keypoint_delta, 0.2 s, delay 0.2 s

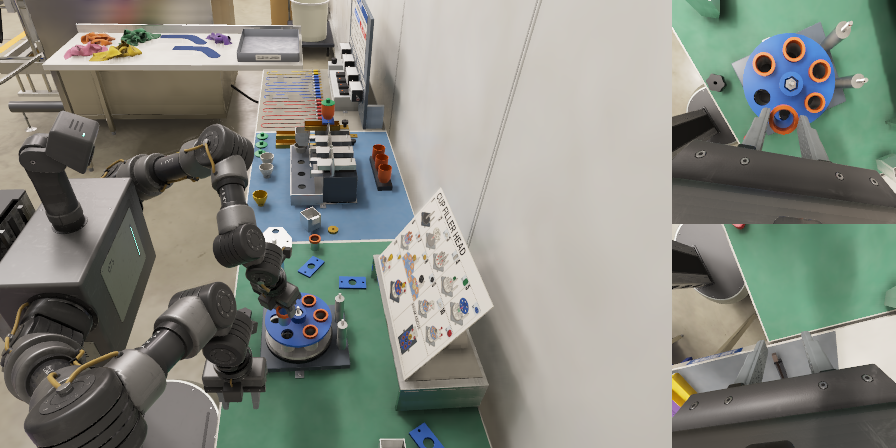R -163 852 467, 0 100 0, 100 0 3, 48. L -104 889 737, 13 97 22, 84 1 -54, 39. Base. Camera 1869, 2 64 77, 100 -3 0

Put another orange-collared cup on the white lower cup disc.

R500500501 L504526487495499502511500493 B500500500
